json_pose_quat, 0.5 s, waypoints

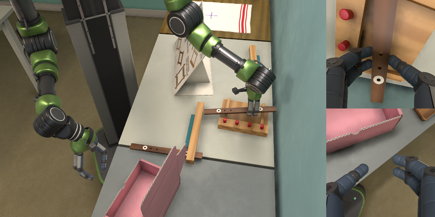R 501 -163 133, 49 4 -87, 41 -89 20, 38, tips 0 -28 145, 12 27 146, -12 27 146. L 412 494 54, 5 1 -100, -91 40 -4, 21, tips 0 19 145, 12 -19 147, -12 -18 147. Base. Camera 1054 -60 1008, -63 17 -76, 34 94 -6
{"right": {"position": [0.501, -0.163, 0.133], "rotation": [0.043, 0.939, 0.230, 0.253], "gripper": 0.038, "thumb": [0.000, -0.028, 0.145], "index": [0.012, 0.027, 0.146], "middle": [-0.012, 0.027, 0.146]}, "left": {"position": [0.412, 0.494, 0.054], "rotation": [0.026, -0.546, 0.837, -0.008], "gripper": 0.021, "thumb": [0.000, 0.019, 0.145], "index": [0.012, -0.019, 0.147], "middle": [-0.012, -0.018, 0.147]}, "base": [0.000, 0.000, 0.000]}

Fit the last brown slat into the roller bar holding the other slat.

{"right": {"position": [0.476, -0.138, 0.133], "rotation": [0.033, 0.911, 0.319, 0.258], "index": [0.012, 0.027, 0.147], "middle": [-0.012, 0.027, 0.147]}, "left": {"position": [0.322, 0.345, 0.087], "rotation": [0.118, -0.510, 0.852, -0.018], "gripper": 0.006, "thumb": [0.000, 0.006, 0.141], "index": [0.012, -0.009, 0.143], "middle": [-0.012, -0.007, 0.143]}}
